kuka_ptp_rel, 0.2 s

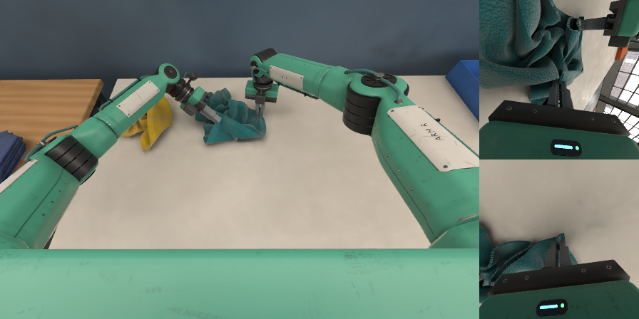R joints 75 5 -100 38 -90 72 -134, 760 -78 16, -1 0 -100, -20 -98 0, 5. L joints 55 21 -57 56 102 -79 -5, 681 81 56, -22 -72 -66, -31 -59 75, 3. Torso joints 689. Base. Head 0 57. Camera 126 1 666, 54 0 -84, 0 -100 0

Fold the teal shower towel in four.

R: PTP_REL {A1 -0.10, A2 -0.03, A3 0.04, A4 -0.13, A5 0.01, A6 -0.13, A7 -0.20}
R: GRIP(0.0)
L: GRIP(5.1)
